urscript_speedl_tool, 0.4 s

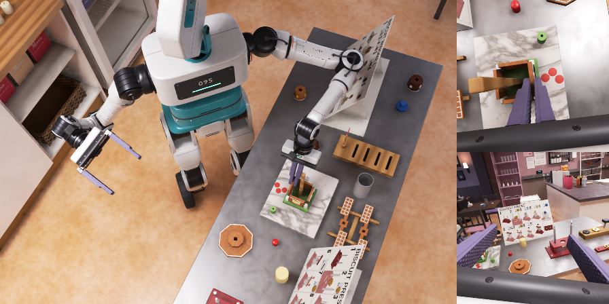R -425 1330 637, 79 16 -60, -62 27 -74, 128. L 126 1614 721, -15 94 -30, -90 0 45, 7. Base. Camera 1725, -6 88 47, 100 7 0

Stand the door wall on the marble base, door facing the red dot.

speedl(in_tool([0.000, 0.000, 0.000, 0.00, 0.00, 0.00]), a=5) # right
rq_move(0) # right
speedl(in_tool([-0.008, -0.001, 0.023, 0.00, 0.00, 0.00]), a=5) # left
rq_move(240) # left
set_base([0.000, 0.000, 0.000])
